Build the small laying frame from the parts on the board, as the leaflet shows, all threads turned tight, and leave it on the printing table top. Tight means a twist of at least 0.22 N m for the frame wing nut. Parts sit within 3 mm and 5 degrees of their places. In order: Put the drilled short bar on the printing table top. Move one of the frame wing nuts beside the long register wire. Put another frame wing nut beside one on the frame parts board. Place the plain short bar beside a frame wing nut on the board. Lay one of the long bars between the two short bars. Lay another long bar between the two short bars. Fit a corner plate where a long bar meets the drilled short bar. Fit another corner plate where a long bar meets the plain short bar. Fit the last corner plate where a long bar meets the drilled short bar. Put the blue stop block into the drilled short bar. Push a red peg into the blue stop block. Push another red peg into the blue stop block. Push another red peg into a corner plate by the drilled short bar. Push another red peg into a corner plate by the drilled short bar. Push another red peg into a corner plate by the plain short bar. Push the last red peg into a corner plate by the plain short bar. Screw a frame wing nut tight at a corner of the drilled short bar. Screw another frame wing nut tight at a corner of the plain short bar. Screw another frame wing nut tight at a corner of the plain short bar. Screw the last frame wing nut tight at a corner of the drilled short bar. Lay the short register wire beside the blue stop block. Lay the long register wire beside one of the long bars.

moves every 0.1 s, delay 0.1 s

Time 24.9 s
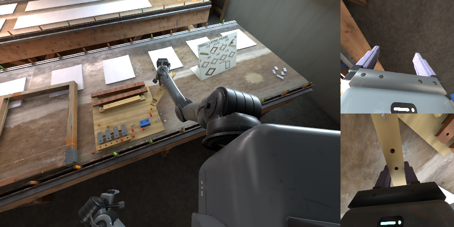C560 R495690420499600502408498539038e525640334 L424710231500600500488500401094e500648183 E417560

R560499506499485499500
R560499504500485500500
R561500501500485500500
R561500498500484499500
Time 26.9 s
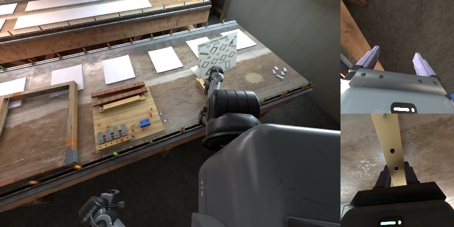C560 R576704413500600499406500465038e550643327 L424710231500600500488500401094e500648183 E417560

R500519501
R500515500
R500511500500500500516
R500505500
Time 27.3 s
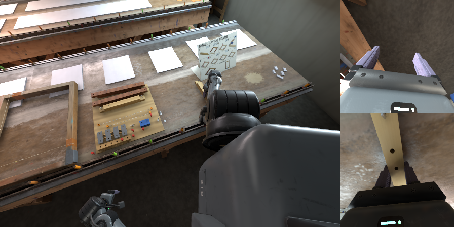C560 R576712413500600499406500465038e551643328 L424710231500600500488500401094e500648183 E417560

hold
hold
hold
hold
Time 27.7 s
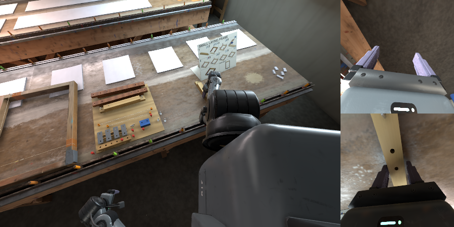C560 R576713413500600499406500465054e551643328 L424710231500600500488500401094e500648183 E417560

hold
hold
R500488500 L500500499
R499475500500500500466 L500501498
R495471498 L500502497
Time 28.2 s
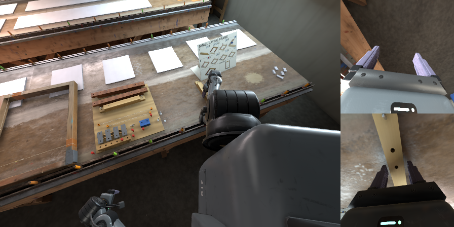C560 R576707414500600500406500465054e551643327 L424710230500600500488500401094e501648182 E417560

R487475494 L499503495
R471485488 L499503493
R456496481500501501500 L499504492
R447501477500502501500 L498504490
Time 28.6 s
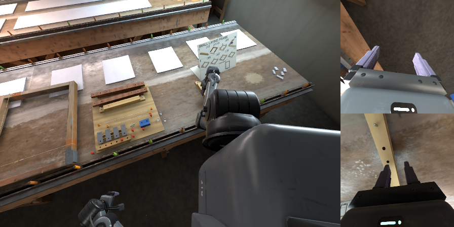C560 R564700408500600500406500466024e544647320 L424711228500600500488500401094e501649181 E417560

R444501476 L498505488
R443500476500501500500 L499506488
R443500476500502500500 L499506489
R443500476 L498506488
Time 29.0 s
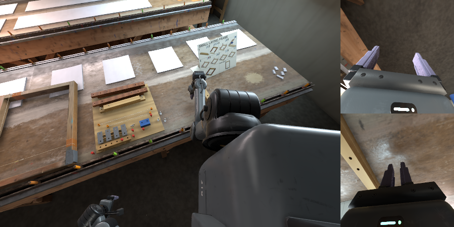C560 R539700398500600500405500469020e538651307 L423714223500600500488500401094e502649180 E417560

R443500476499501500500 L498506487
R443500476 L499506488
R444500477500502501500 L499506488
R444500477 L499506488
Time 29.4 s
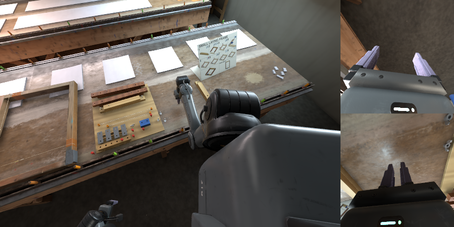C560 R514700387500600500404500471020e536652300 L422716217500600500488500401094e503650178 E417560

R444500476500501500500 L499506489
R445500476500501500500 L499505491
R448500479500502501500 L499504492
R459503484 L499503493
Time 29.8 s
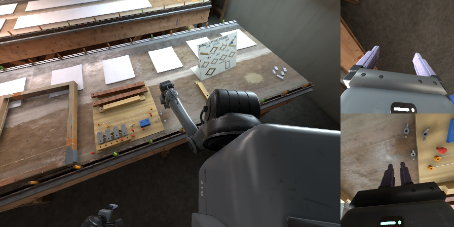C560 R490700377500600500404500473020e535652299 L422719213500600500488500401094e504650176 E417560

R473507489 L499503494
R487514494 L500502496
R496519498 L500501498
R500513500
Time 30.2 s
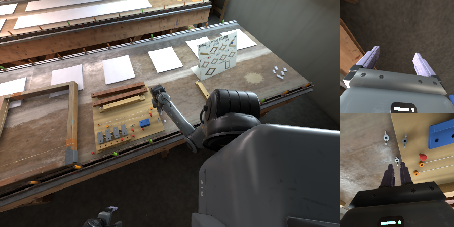C560 R482706374500600500404500473020e533652299 L422720211500600500488500401094e504650176 E417560

hold
hold
R501500500
hold
hold
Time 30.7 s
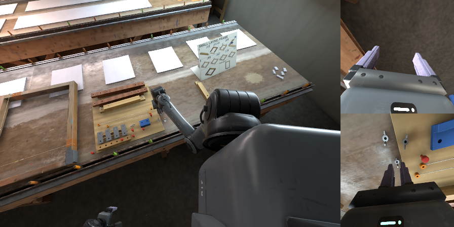C560 R482707374499600500404500473020e533652298 L422720211500600500488500401094e504650176 E417560

R500509500500501500500
R500518499
R500519499500501499500
R500514500500500499480
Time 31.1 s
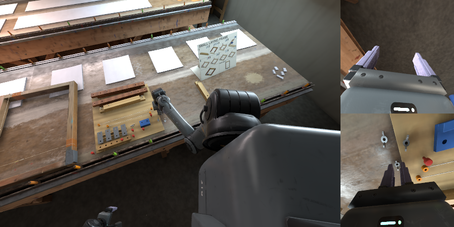C560 R482714373500600500403500474020e533652299 L422720211500600500488500401094e504650176 E417560

R500507501500500500500
hold
hold
hold
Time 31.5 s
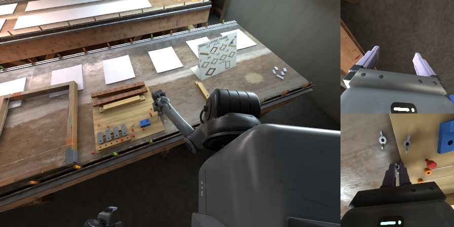C560 R482715373500600500403500474003e532652299 L422720211500600500488500401094e504650176 E417560

hold
hold
hold
R497490501
R491481504
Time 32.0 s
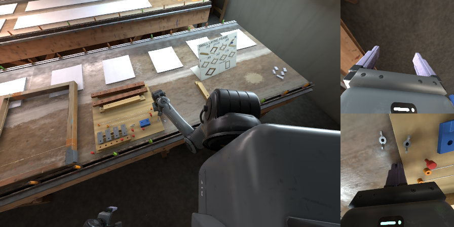C560 R481712374500600500403500474003e532652299 L422720211500600500488500401094e504650176 E417560

R477480512
R464484518
R455490522
R452496523
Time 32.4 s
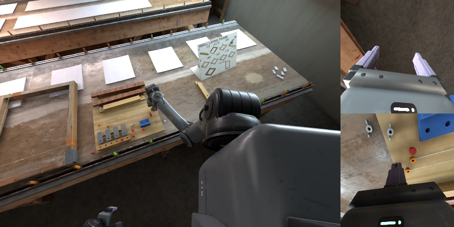C560 R465706382501600500403500474003e523649310 L421720211500600500488500401094e504650176 E417560

R453498522
R458500520500499501500
R470504515
R482507509
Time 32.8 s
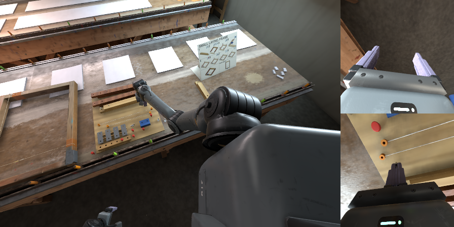C560 R449707390500600499404500474003e509641322 L421720211500600500488500401094e504650176 E417560

R493506503
hold
hold
hold
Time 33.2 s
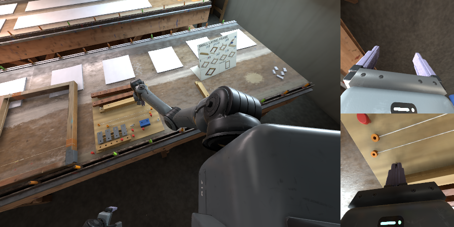C560 R448708390500600500404500473003e507640323 L422720211500600500488500401094e504650176 E417560

R499504500
R499508500
R500509500
R500509500500500500517
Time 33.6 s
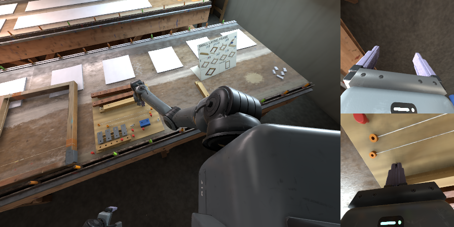C560 R448711390500600499404500473003e506639323 L421720211500600500488500401094e504650176 E417560

R500505500
hold
hold
hold
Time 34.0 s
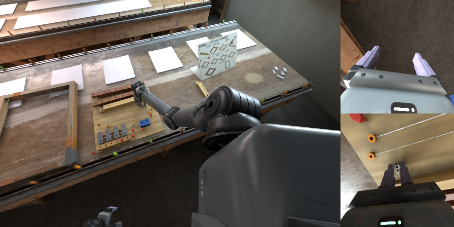C560 R448712390500600500404500473020e506639324 L422720211500600500488500401094e504650176 E417560

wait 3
R500489500
R501478499
R508479494500502500500
R517486487500503500500
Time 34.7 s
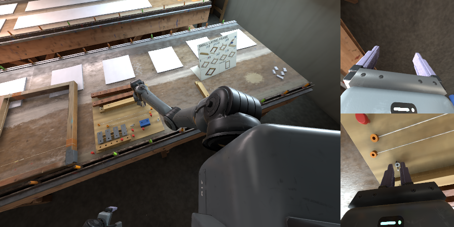C560 R448706390500600500404500474020e509641322 L421720211500600500488500401094e504650176 E417560

R531494477500505499500
R542499468500507499500
R549501464500509500500
R550501463500509500500
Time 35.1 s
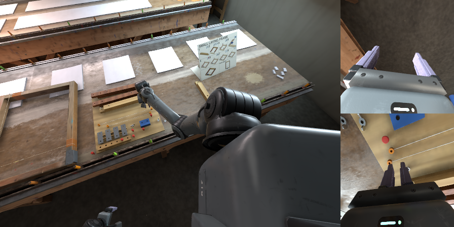C560 R463703379500600500402500482020e525650308 L422720211500600500488500401094e504650176 E417560

R550501463500509500500
R548501464499509499500
R541501470499507499500
R530502478500505500500
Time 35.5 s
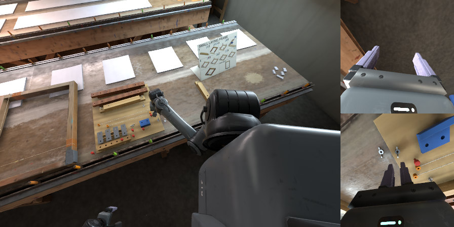C560 R484703363500600500400500496020e542652291 L422720211500600500488500401094e504650176 E417560

R517507487500503500500
R506512495
R501509499
R500503501
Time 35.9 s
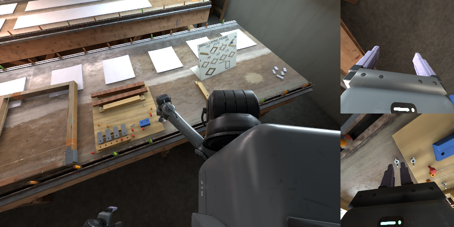C560 R491707358500600500400500499020e545652286 L421720211500600500488500401094e504650176 E417560

hold
hold
R500509500
R501518500
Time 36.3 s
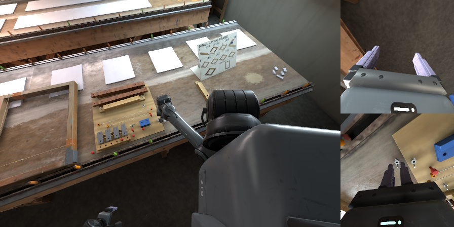C560 R491709358500600500400500499020e544652286 L422720211500600500488500401094e504650176 E417560

R501518500
R501513499500500500480
R500507500
hold
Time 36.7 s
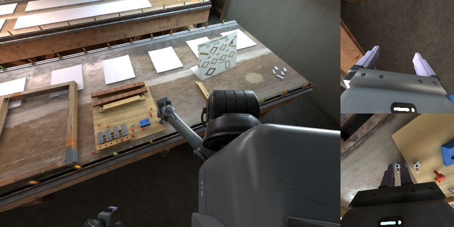C560 R491715358500600500400500499019e543652285 L422720211500600500488500401094e504650176 E417560

hold
hold
hold
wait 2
R505491506500501500500
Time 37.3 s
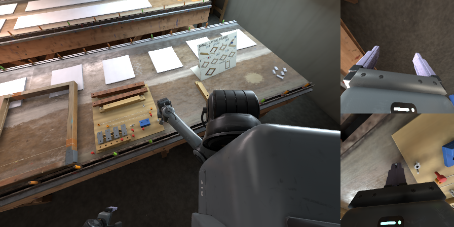C560 R491715358500600500400500499003e543652285 L422720211500600500488500401094e504650176 E417560

R511483515500502500500
R522483530500504500500
R531488543500506500500
R536492550500507499500
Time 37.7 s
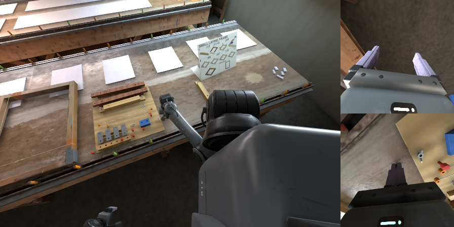C560 R498709367500600500400500504003e540652290 L421720211500600500488500401094e504650176 E417560

R537493550500507499500
R537493549500506500500
R535494546501506500500
R527496536501505499500
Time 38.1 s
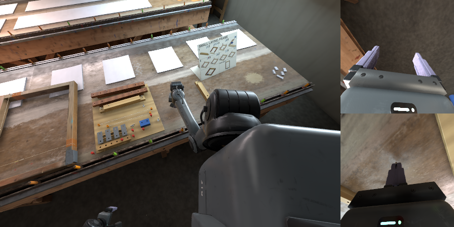C560 R514706389500600499401500514003e536652304 L422720211500600500488500401094e504650176 E417560

R518497523500503499500
R509499511500502500500
hold
hold
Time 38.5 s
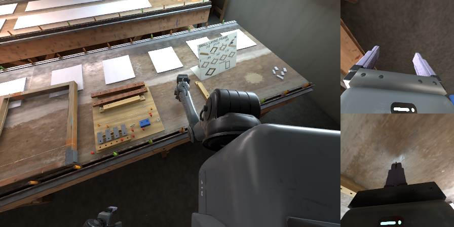C560 R521705398500600500402500519003e536650309 L422720211500600500488500401094e504650176 E417560

hold
B501501500
B507503505
B518509514
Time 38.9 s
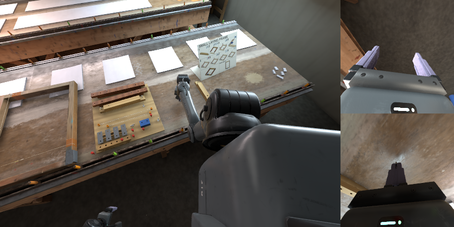C560 R520705398500600500402500518003e534651309 L421720210500600500488500401094e503650175 E417560

R496500499 B530515524
B541520532
B549523537
B554524540
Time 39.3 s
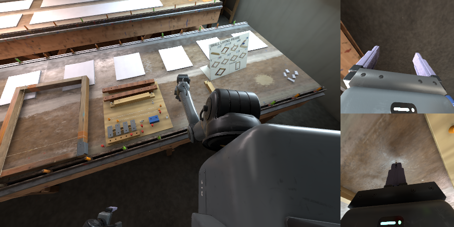C560 R500706390500600500401500513003e519652302 L410721198500600500493500400094e494651167 E417560

B555523541
B553520540
B547517535
B537513527
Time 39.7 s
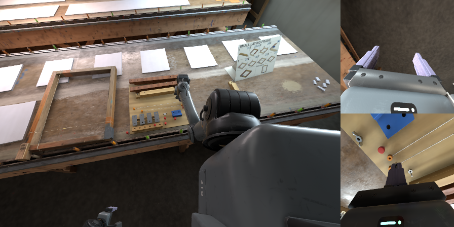C561 R509705396500600500401500516003e524651307 L414720206500600500491500400094e496651172 E417560

B524509519
B511504509
hold
hold
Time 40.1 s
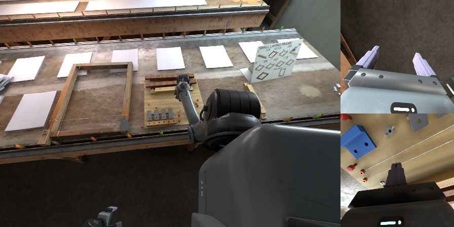C560 R521706398500600500402500520003e536651310 L419720212500600500487500401094e502651176 E417560

hold
hold
hold
hold
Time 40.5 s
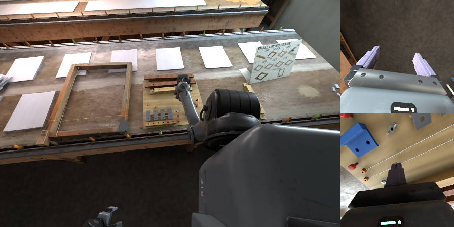C560 R521705398500600500402500520003e535651309 L420720212500600500487500401094e502651176 E417560

hold
hold
R504502508500501500500
R510504517500502500500
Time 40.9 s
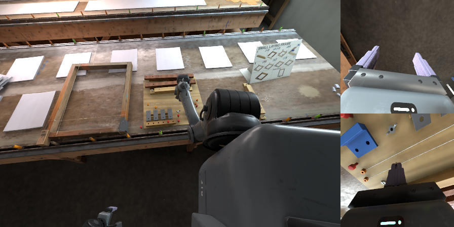C560 R521706399500600500402500520003e535651311 L420720212500600500487500401094e502651176 E417560

R515505526500503500500
R518506530500503500500
R515505526501503500500
R510503517
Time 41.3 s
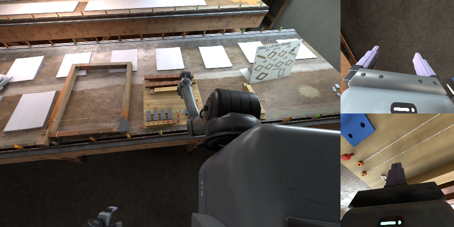C560 R528708410500600499403500524003e534648321 L420720212500600500487500401094e502651176 E417560

R505502508
hold
hold
hold
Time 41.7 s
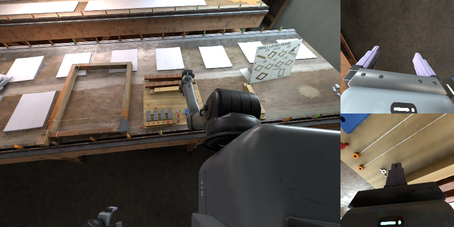C560 R530709413500600500403500525003e534647323 L420720212500600500487500401094e502651176 E417560

R501504500
R501508500
R500510500
R500509500500500500517
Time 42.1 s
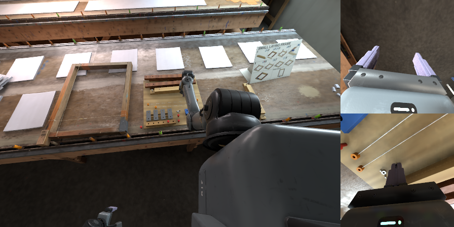C560 R531712413500600500403500525003e534647324 L420720212500600500487500401094e502651176 E417560

R500505500
hold
hold
hold
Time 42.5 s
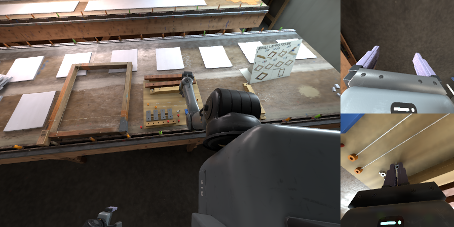C560 R531713413500600500403500525020e534647324 L420720212500600500487500401094e502651176 E417560

hold
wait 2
R499489500500501500500
R497479501500504500534
R491478506500513500500
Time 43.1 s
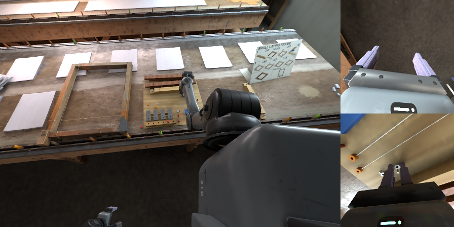C560 R530710413500600500404500526020e534647323 L420720212500600500487500401094e502651176 E417560

R483482511500523500500
R475487515500532500500
R470492517499538500500
R469494518500540500500
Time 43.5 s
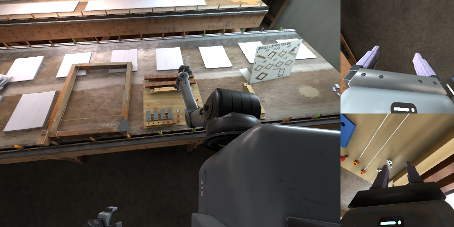C560 R522703418500600500421500561054e530643331 L420720212500600500487500401094e502651176 E417560

R470494518500539500500
R471495516500537500500
R474495515500534500500
R480496511500527500500
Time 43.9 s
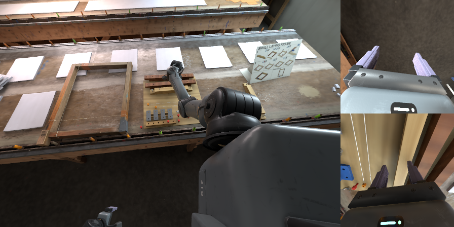C560 R509700426500600500468500595054e520634342 L420720212500600500487500401094e502651176 E417560

R487497508500518500500
R494499503500508500500
hold
hold
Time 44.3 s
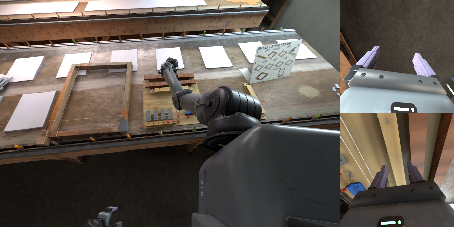C560 R504699429500600499491501600054e517630345 L420720212500600500487500401094e502651176 E417560

hold
R499510500501500500500
R499520499
R499522498
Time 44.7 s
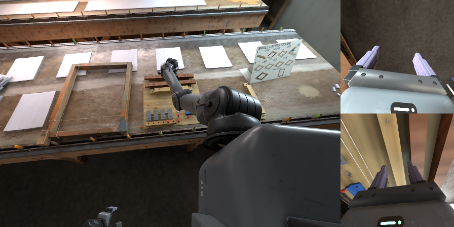C560 R504704429500600500491500600054e515630345 L420720212500600500487500401094e502651176 E417560

R500518500
R501514501
R500510501500500500471
R500506500
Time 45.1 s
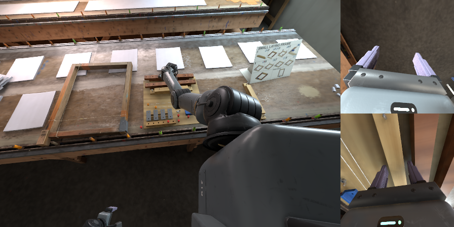C560 R504710429500600500491500600054e514629346 L420720212500600500487500401094e502651176 E417560

hold
hold
hold
hold
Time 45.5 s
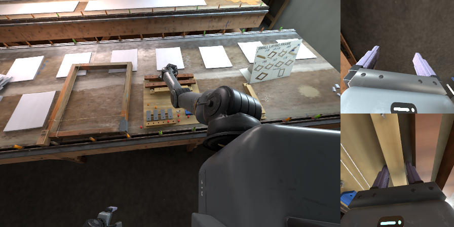C560 R504711429500600500491500600038e514629347 L420720212500600500487500401094e502651176 E417560

hold
hold
R503488499500498500500
R508477497500495500500
R518473492500488500500
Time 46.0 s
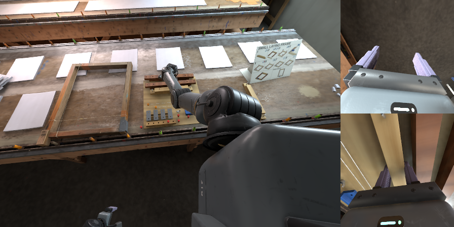C560 R505708428500600500488500599038e516631344 L420720212500600500487500401094e502651176 E417560

R529475487500481500500
R535483483500478500500
R537491482500477500500
R538496482499476500500
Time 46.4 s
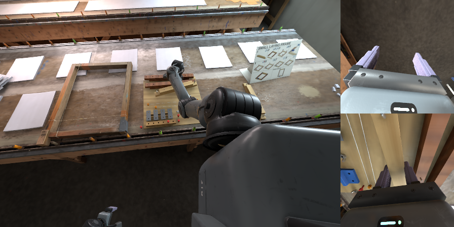C560 R519698421500600501456499590038e529641334 L420720212500600500487500401094e502651176 E417560

R538498483499476499500
R538499483500476499500
R538500482500476500500
R538500482500476500500
